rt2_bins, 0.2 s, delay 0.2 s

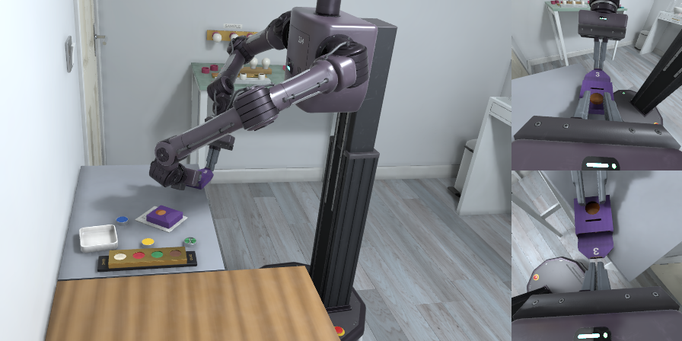R 363 -95 12, 29 39 -88, 81 -59 0, 3. L 439 5 32, -52 -72 -46, -81 59 0, 24. Base. Camera 708 1441 778, -28 -85 -44, -96 27 8

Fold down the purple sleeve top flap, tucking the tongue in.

0 131 131 130 128 128 128 240 128 128 128 128 128 128 199 128 128 128
